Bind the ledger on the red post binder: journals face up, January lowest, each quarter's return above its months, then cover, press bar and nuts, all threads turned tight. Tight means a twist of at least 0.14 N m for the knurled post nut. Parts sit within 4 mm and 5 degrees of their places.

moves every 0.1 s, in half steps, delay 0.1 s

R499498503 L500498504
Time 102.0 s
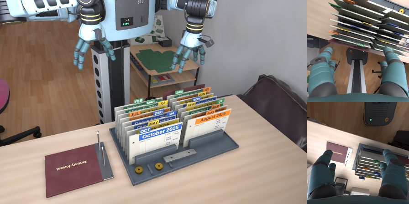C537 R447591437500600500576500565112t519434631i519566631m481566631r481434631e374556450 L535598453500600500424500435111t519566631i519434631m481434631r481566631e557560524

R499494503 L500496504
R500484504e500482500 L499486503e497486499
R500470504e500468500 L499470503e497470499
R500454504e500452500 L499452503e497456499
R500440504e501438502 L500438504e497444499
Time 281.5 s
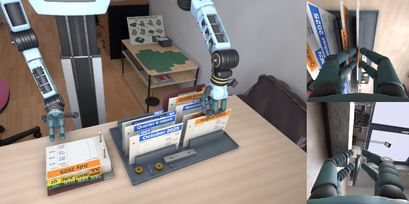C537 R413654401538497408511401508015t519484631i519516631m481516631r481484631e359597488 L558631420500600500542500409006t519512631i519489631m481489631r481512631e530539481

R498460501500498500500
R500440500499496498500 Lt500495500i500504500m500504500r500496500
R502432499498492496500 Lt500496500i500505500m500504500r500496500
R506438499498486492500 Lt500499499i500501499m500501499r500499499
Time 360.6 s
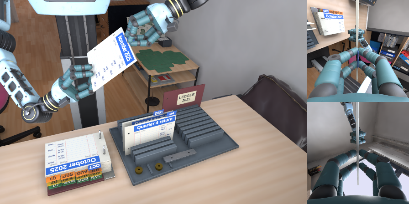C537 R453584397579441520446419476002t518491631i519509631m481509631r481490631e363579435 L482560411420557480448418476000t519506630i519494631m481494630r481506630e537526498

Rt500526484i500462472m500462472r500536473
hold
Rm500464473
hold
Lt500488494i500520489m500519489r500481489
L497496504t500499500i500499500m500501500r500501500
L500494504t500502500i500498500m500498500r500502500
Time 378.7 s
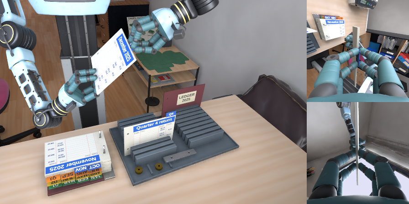C537 R455587398573433517437426477000t518491630i519506630m481506630r481491630e381575438 L486560401420556480449418475000t519510629i519495628m481493629r481508629e534529489

L529476510
L544460514504498498500
R495496504500502500500 L544448513514490491500
R493496503501508502500 L528444509528480484500t500502501i500496501m500497501r500502501
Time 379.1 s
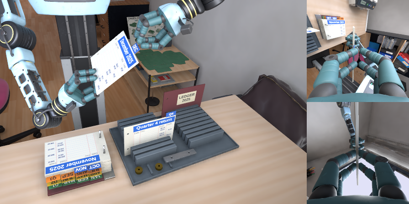C537 R455587398573433517437426477000t518492630i519506631m481506630r481491630e381576438 L491556402420557480449418473002t519511629i519493628m481492628r481510629e535528490

R481500502502518508500e391544503 L496450502546468476500t500503501i500494502m500495502r500504502
R465504501502530514500e358550514 L469460495559456470500t500504501i500493503m500494502r500505502
R448520502504548522500e336550536 L438486485566444462500t500503501i500494503m500495502
R432540506506566532500 L412518478570432456500r500503501
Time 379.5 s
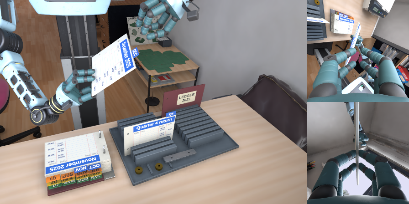C537 R453588398577437508439423483000t518492630i519506631m481506630r481491630e366581439 L491549402432571483447436445010t519514630i519488630m481487630r481513630e534522488

R424570507508582540500 L396558472567420450500m500498501e445442417
R418596508508588545500 L386592470563412446500e428446404
R417624506507592548500 L383628469555406443500i500499500m500499500r500501500e406456390
R418646504507592548500 L381662468546402443500
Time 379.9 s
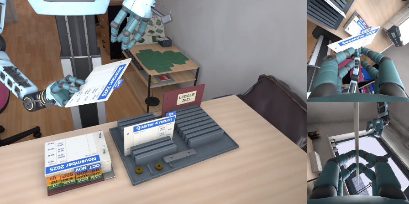C537 R441600397584455468454411504000t518492629i519506631m481506630r481492630e342590453 L475560397461592492468478408014t519516631i519485631m481485631r481515631e526513476

R419654503507594548500 L383696467536402441500m500499500
R419648503509594547500 L381726468526406443500
R424630503508590545500 L386732470514422451500
R432608506509580542500 L393724475507442463500
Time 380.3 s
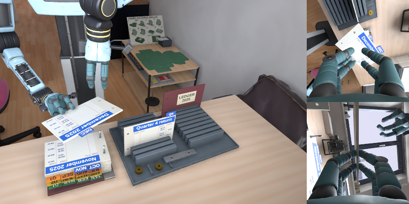C537 R428624396565476428484403518000t518492629i519506631m481506630r481492630e343596477 L457592391495600502518503402015t519516631i519484631m481484631r481516631e504513455

R448580507509562533500 L414680483500464478500
R466552507506542522500 L438628492498482487500
R483528506503526512500t500522487i500465472 L463574497
L483538501497498499500
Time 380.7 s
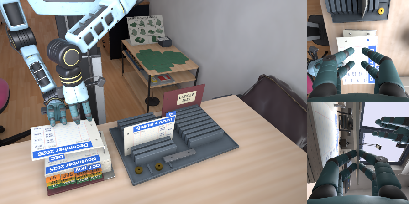C537 R419637396541489410507401516000t518492629i519506631m481506630r481492630e355597491 L444620388508600504538501407015t519516631i519484631m481484631r481516631e479531444

hold
hold
L499500503
hold
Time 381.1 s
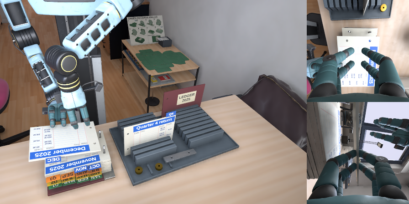C537 R419638396538490408509402515000t518492629i519506631m481506630r481492630e358597493 L443623388508600503538500408015t519516631i519484631m481484631r481516631e476535444

hold
hold
hold
R503498501 L502500504
L504500503
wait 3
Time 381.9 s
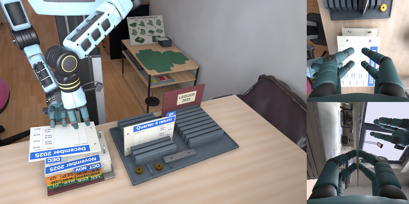C537 R419638396538490408509402515000t518492629i519506631m481506630r481492630e358597492 L443623388508600503538500408015t519516631i519484631m481484631r481516631e476535444

hold
hold
R501498502
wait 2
R506500504
R514502507
R527506511496500497500
R538510515
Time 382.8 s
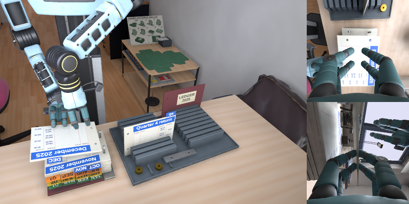C537 R420638396538490408509402515000t518492629i519506631m481506630r481492630e359597492 L443623388508600503538500408015t519516631i519484631m481484631r481516631e476535444

R535510514496502497500
R527510511
R514514507
R504520505
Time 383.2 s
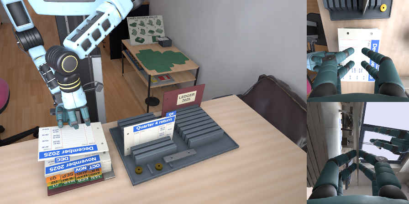C537 R426640398537488408508402516000t518492629i519506631m481506630r481492630e364597490 L443623388508600503538500408015t519516631i519484631m481484631r481516631e476535444

R501522502
R501522502
R501516502
R501510502
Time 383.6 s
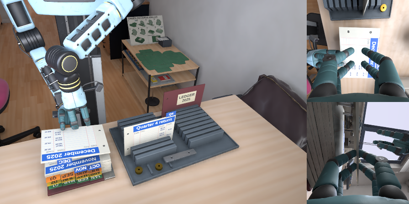C537 R426644398537488408508402516000t518492629i519506631m481506630r481492630e366597487 L443623388508600503538500408015t519516631i519484631m481484631r481516631e477535444

hold
hold
hold
R499498503
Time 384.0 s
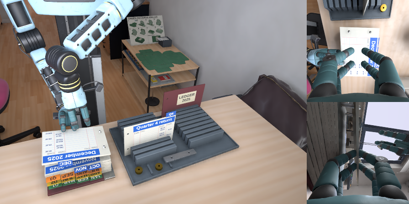C537 R426645398537488408508402516000t518492629i519506631m481506630r481492630e367597485 L443623388508600503538500408015t519516631i519484631m481484631r481516631e477535444

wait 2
Rt500522488m500465473
L500494504
R499500503 L500472504
R499502503503500501500 L506448504
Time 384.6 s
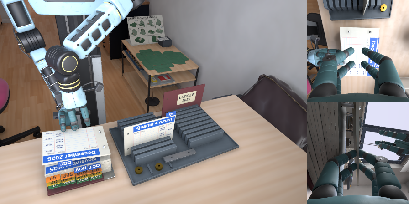C537 R426645398537488408508402516000t518492630i519506631m481506630r481492630e367597485 L443623388508600503538500408015t519516631i519484631m481484631r481516631e477535444

R499504503507500501500 L527444511
R499508503510500502500 L555456523499498503500
R502508504511502504500 L598474538e597450527
R502506504 L635488551498498505500
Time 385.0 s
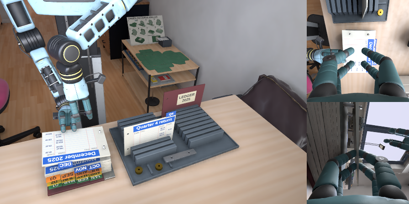C537 R426646398537491407509401513000t518492630i519506631m481506630r481492630e367597486 L447616389508600503538500408015t519516631i519484631m481484631r481516631e483528444

R502504504505502502500 L662496561498498505500e642472561
R501500502503500501500 L676498567499496507500e649486580
L682498571e646506597
L684500570500496504500e630510607
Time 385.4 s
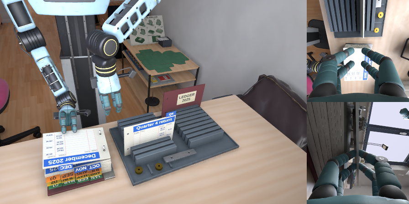C537 R426647399536495407511401509000t518492630i519506631m481506630r481492630e367597488 L471614397505600501540499408015t519516631i519484631m481484631r481516631e505522453

L684504570500496504500e613516612
L678508568498496505500e596526614
L661520563e573530603
L634532554499498503500
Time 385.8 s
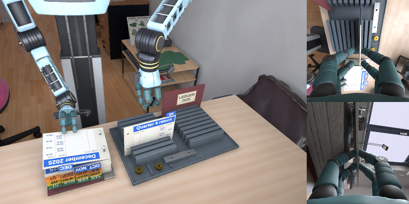C537 R426647398536496407511401509000t518492630i519506631m481506630r481492630e367596488 L501615408501600500542500409015t519516631i519484631m481484631r481516631e525524471

L593538538
L555540523
L525530510
L509518505
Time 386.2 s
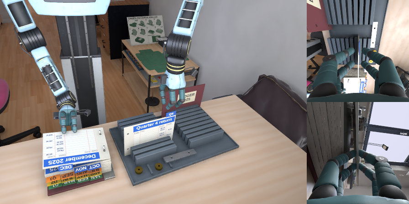C537 R426647398536496407511401509000t518492630i519506631m481506630r481492630e366597488 L519620415499600500542500409015t519516631i519484631m481484631r481516631e531529481

L501508502
hold
L497500504
hold
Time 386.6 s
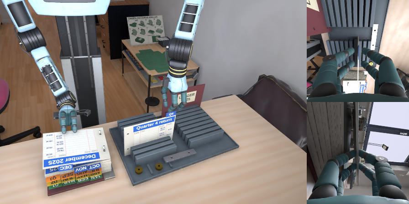C537 R426647398536496407511401509000t518492630i519506631m481506630r481492630e366597488 L520623415500600500542500409015t519516631i519484631m481484631r481516631e531530481

hold
Ri500464471
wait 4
L496498502
L496498500
hold
hold
hold
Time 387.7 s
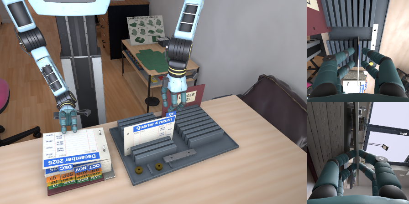C537 R426647398536496407511401509000t518492630i519506631m481506630r481492630e366597488 L520623415500600500542500409015t519516631i519484631m481484631r481516631e531530481

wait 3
Rt500511495i500479488m500480489r500519490 L498508501t500498500i500505499m500504499r500496499
Rt500499500i500499500m500501500r500501500 L497518499t500490496i500517493m500516494r500484494
R497498504t500498500i500502500m500502500r500498500 L497534499t500496499i500506498m500506498r500494498
R491500504t500496500i500504500m500504500r500496500 L499544498t500488495i500518492m500518492r500483492
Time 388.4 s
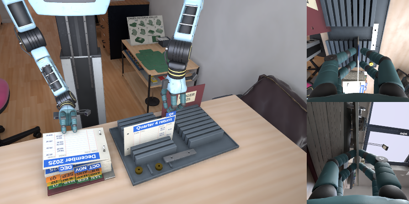C537 R426647398536496407511401509001t518490630i519507631m481508631r481490630e366597488 L520625415500600500542500409002t519510629i519492629m481491629r481508629e531531480

R472500507t500496499i500504499m500503499r500496499 L497540499t500501501i500500501m500500501r500500501
R454500511t500497500 L498528501t500493497i500511495m500512495r500488495
R438498514t500499500m500502500 L495522504t500505502i500494503m500495503r500506503
R435500513t500501500 L497522504500500500500t500501501i500499501m500500501r500500501
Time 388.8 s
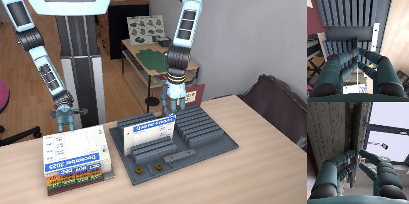C537 R422647400536495407510401509009t518486630i519511631m481511630r481485630e364597490 L520629415500600500543500410000t519507628i519498626m481496627r481504627e530533478

R449500509t500501500i500503500m500503500
R467502505t500499501i500504500m500504500r500500501 Li500502500
R481498502t500498501r500499501 L500502500t500498499i500505498m500504498r500494498
Lt500497499i500506498m500505498r500493497
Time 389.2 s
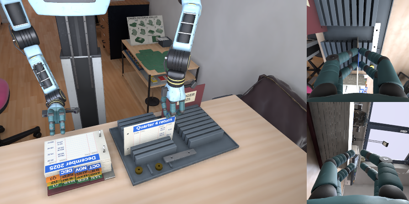C537 R414648401536496407511401508012t518486630i519514631m481514631r481485630e357597494 L520632414500600500543500410000t519509630i519494628m481493629r481508629e529534478

Rm500502501r500499501 Li500507497m500506497r500491496
Rt500499501 Lt500496499i500507497m500507497
R498500501 Lt500497499m500506498r500492497
Lt500498499i500505498m500504498r500494498
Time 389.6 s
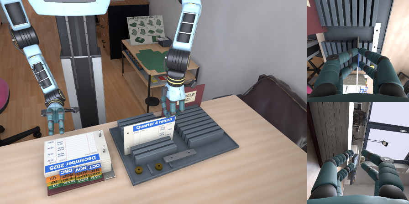C537 R413647401536496407511401509015t518484631i519515631m481516631r481484631e356597494 L520632415500600500543500410000t519509630i519495628m481494629r481508629e529534478

R498488501t500495500i500506501m500505500r500495500 Lt500494497i500512494m500511494r500487493
R498468501 Lt500493496i500513493m500512493r500486492
R498450501499498498500 Lt500492497i500514493m500513493r500484492
R501438502498494496500i500502500 Lt500492497i500515492m500514493r500484492
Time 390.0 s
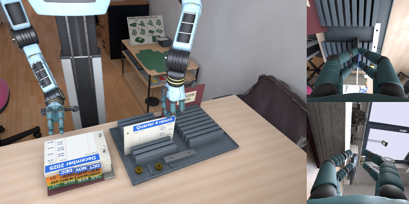C537 R414644401536496407511401509023t518480631i519520631m481520631r481481631e356597495 L520632415500600500543500410000t519508629i519495628m481494629r481507629e529534478

R504438500499488494500 Lt500492496i500516491m500515492r500483490
R510448498498484492500 Lt500491495i500517490m500516491r500481489
R514460498498478490500 L498496501t500490495i500518490m500517491r500480489
R518462496498472486500 L498492501i500519489m500518490r500479488
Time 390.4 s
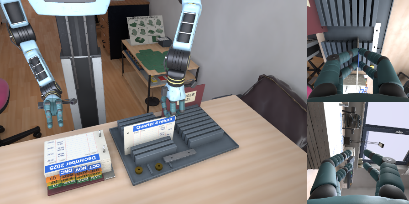C537 R415635401542494409507401509025t518479631i519521631m481521631r481479631e351596500 L520632415500600500543500410000t519508629i519495628m481494629r481507629e529534478

R522460494497464484500 L498474501t500489495i500520488m500519489r500478487
R523454493498460481500 L498444501t500488494i500521487m500520488r500477486
R528448493496454478500 L498402501i500522486m500521487r500476485
R534442493497448475500 L496362502t500487493i500523485m500522486r500475484e518440538
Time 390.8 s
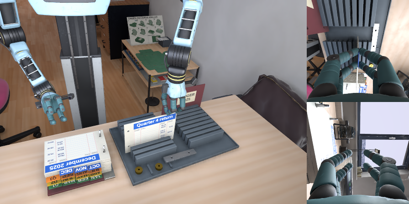C537 R419628400558489419496401511025t518479631i519521631m481521631r481479631e342596493 L520627415500600500543500410000t519508629i519496628m481495629r481507629e530533479

R538436491496440473500 L496330502t500486493i500524484r500474483
R541430489497436470500 L496312502i500524483m500524484r500473482
R543428488497432470500 L496316502t500485492i500525483r500473481
R545424488496428469500 L494332501501504502500t500484492i500526482m500526483r500472480
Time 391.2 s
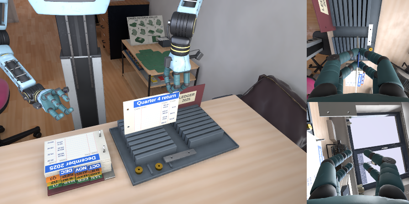C537 R427617399578476442476403508025t518479631i519521631m481521631r481479631e333593476 L520600414500600499543499410000t519508629i519496628m481495629r481507629e533523486

R545424488496428469500 L489368496500514509500t500483491i500527481m500526482r500471479
R545426488497430470500 L479410488496530520500i500528480m500527481r500470478
R543430488496436473500 L467448478489552532500t500482490i500528479m500528480r500469477
R541436489497440475500 L453474467479574541500i500529478m500529479r500468476
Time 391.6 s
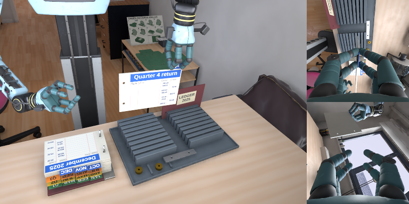C537 R435605398588460475459409497025t518479631i519521631m481521631r481479631e334588455 L518580413494600498534500406000t519508629i519496628m481495628r481506628e534517490

R538442491496446478500 L445484458468588549500
R535448494497452479500 L438484452458596551500e495522480
R531452494498460481500 L434476449447596552500
R525458497498466486500 L432464450437594550500
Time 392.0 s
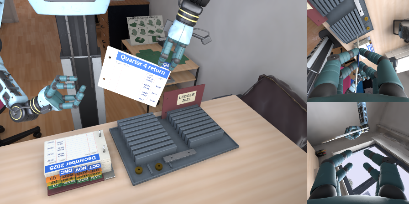C537 R441596396586449502450415484025t518479631i519521631m481521631r481479631e346584442 L508577406466593491487486402000t519508629i519496628m481495629r481506628e533520488

R521466497498472487500 L432452450430588549500
R515474499499478489500 L432442450423584548500
R511480499498484492500 L435442451419574545500
R505486502499490494500 L439450456420564540500
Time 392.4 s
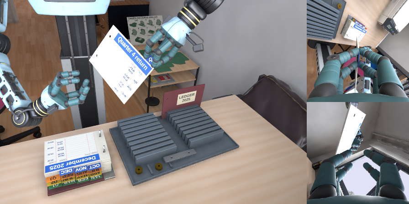C537 R445591396581443516447419477025t518479631i519521631m481521631r481479631e358580436 L497569397436575484452444432000t519508629i519496628m481495629r481506628e532525484

R501490502 L450462464433548532500
R499494503499496498500 L465474477451532523500
L476484487471518514500
hold
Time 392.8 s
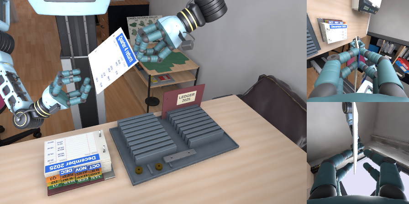C537 R446589396579442519446419475025t518479631i519521631m481521631r481479631e362579435 L489562391420556480450418470000t519508629i519497628m481495629r481506628e530530479

L493496499493502503500
L496496502r500468475
hold
hold
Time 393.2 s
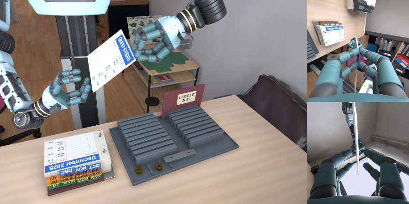C537 R446589396579442519446419475025t518479631i519521631m481521631r481479631e363579435 L488562390418553479452416475000t519508629i519497628m481495629r481506628e530531479

hold
hold
hold
R493498503
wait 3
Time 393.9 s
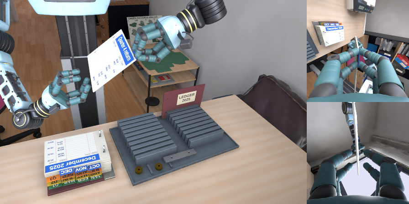C537 R445589396579442519446419475025t518479631i519521631m481521631r481479631e362579435 L489562390418553479452416475000t519508629i519497628m481495629r481506628e530531479

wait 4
Lr500468474
hold
hold
L495498503
hold
hold
L497498504
hold
hold
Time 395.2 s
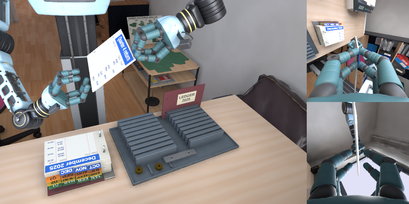C537 R445589396579442519446419475025t518479631i519521631m481521631r481479631e362579435 L488562390418553479452416475000t519508629i519497628m481495629r481506628e530531479

R507494506498504496500t500505500i500495500m500494500r500505500
R517490508496506495500
R529480510496506495500t500506500i500495500m500494500r500505500 Lt500483491i500529477r500467473
R537474513496504495500t500506500i500494500m500494500r500505500
R533474513496502497500t500506500i500495500m500494500r500505500
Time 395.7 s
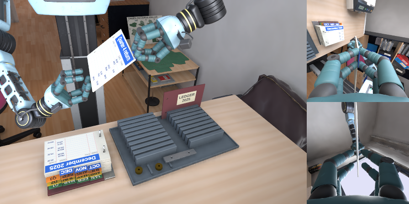C537 R448588396578441518444420478016t518484631i519517631m481516631r481483631e363579436 L488562390418553479452416475000t519508629i519497628m481495629r481506628e530531479

R522480509t500506500i500495500m500494500r500505500
R512486506t500506500i500494500m500494500r500505500
Rt500506500i500495500m500494500r500505500
R499496503t500501500i500494500m500497500r500505500
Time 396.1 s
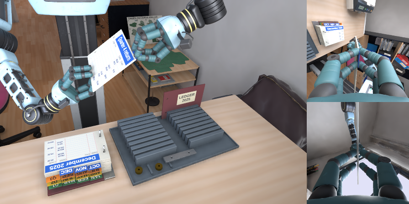C537 R453585398578440519443420479004t518491631i519511631m481510631r481489631e365579436 L488562390418553479452416475000t519508629i519497627m481495629r481506628e530531479

Ri500499500m500499499r500505500
Rt500507497i500492496m500491496r500507497
Rt500518491i500478487m500476487r500521488
Rt500526485i500466476m500464476r500533477
Rt500527483i500463472m500462471r500535473
hold
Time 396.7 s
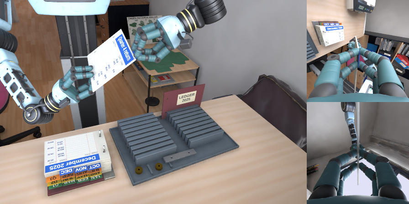C537 R453585397578440519443420479000t518494631i519507631m481507631r481493631e365579436 L488562390418553479452416475000t519508629i519497627m481495628r481506628e530531479

hold
Lt500491496i500516490m500516491r500481488
L499498503t500499500i500499500m500501500r500501500
L502496504t500502500i500498500m500498500r500502500
L510490506t500503500i500497500m500497500r500503500
L529476510502500499500
L547462515505498497500
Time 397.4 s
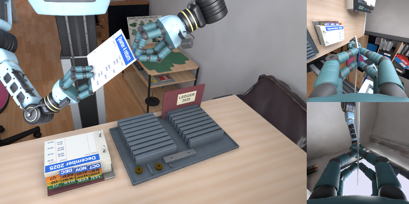C537 R453585397578440519443420479000t518494631i519507631m481507631r481494631e365579436 L490561391418553479452416475001t519511629i519493628m481491629r481509629e530531479

R495498503501502502500 L544450514516490492500t500500499
R490498502501508502500 L527444511531482485500t500501501i500496501m500497501r500502501
R479504501502522508500 L492448506550466474500t500502501i500494502m500495501r500504501e490440489
R463512502502538514500 L458460500567452464500t500503502i500493503m500494502r500505502
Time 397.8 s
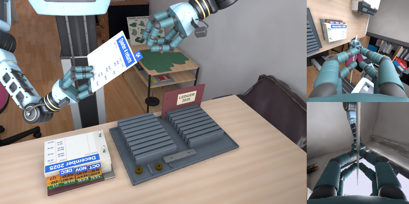C537 R453585397579441517444420480000t518494631i519507631m481507631r481494630e363579436 L497554393422559480450422463004t519512629i519492628m481490629r481510629e531527480

R444532504503560525500 L422492495576436455500t500503501i500494502
R430556507505576533500 L396528492576426451500m500497501r500503501
R421590506505588538500 L381570492570416447500
R419620507504592540500 L376604490563410446500
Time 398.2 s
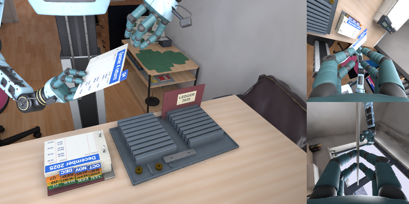C537 R445591397587452487452413497000t518494631i519507631m481507631r481494630e344585444 L485554391446583487456459420013t519515631i519485630m481485631r481515631e527517476

R421646506504594542500e481552655 L374642491555406443500
R423662506506596541500e527548660 L375672488545404441500m500499500
R425662505506598541500 L373706489534406442500
R427652506506596541500 L376728490524412442500
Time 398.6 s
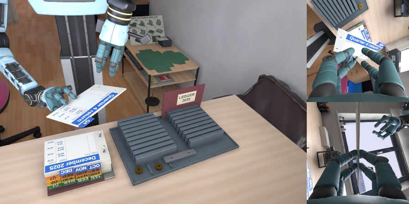C537 R432615396576472442476404515000t518494631i519507631m481507631r481494630e337594468 L465578389480598497498497400014t519516631i519485631m481484631r481515631e513511461

R433626508507586539500 L384726493514430454500e319596407
R444598509508572531500 L396704496506450466500
R462566509506550522500 L422652499500470480500
R480538509504532514500 L447598501
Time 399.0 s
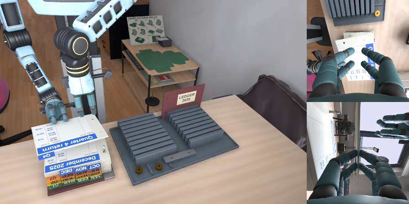C537 R421634395547486413503402517000t518494631i519507631m481507631r481494630e351597488 L448614388506600505535502406014t519516631i519485631m481484631r481516631e485524445

L472552502
R500506504 L488524503498498501500
hold
hold
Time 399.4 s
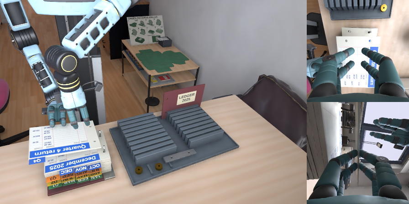C537 R419638396538489408509402515000t518494631i519507631m481507631r481494630e357597492 L443623388508600504539500408014t519516631i519485631m481484631r481516631e475533443

hold
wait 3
R503498501 L504498503
hold
hold
